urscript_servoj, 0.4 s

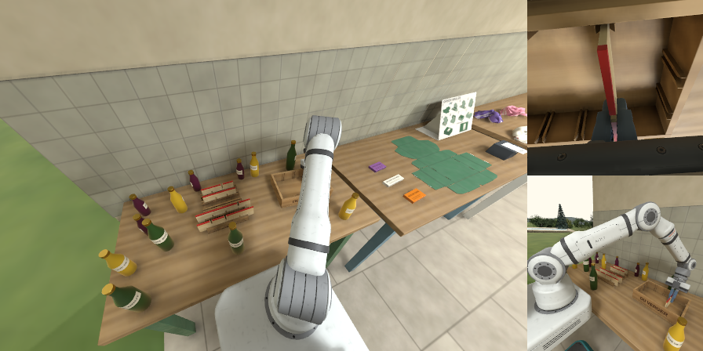R joints 36 57 73 -11 70 -23, 508 -379 72, -39 5 -92, -14 -99 0, 4. Torso joints 536. Base. Camera -1 119 770, 65 -27 -71, -39 -92 0
servoj([0.6323, 0.9988, 1.2826, -0.1974, 1.2243, -0.3942])
rq_move(246)
set_torso([0.536])
set_base([0.000, 0.000, 0.0000])

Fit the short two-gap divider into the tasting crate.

servoj([0.6329, 1.0502, 1.2732, -0.1988, 1.1826, -0.3870])
rq_move(255)
set_base([0.000, 0.000, -0.0001])
